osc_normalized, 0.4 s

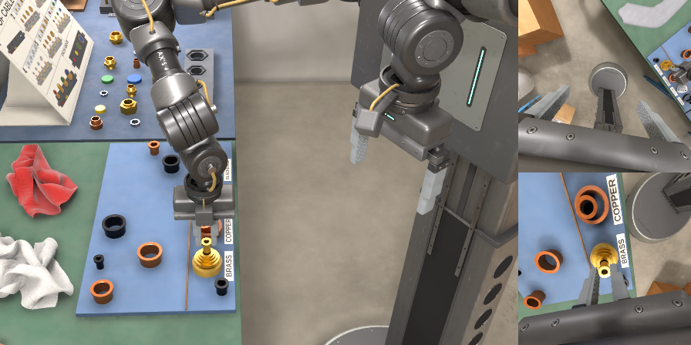R 427 -219 93, 0 0 -100, -83 55 0, 19. L 363 136 465, 0 0 -100, 0 -100 0, 110. Camera 895 547 1020, -47 -60 -65, -80 60 2

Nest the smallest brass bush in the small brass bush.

[-0.002, -0.008, -0.038, 0.000, 0.000, 0.000, 0.83, 0.000, 0.000, 0.000, 0.000, 0.000, 0.000, -1.00]
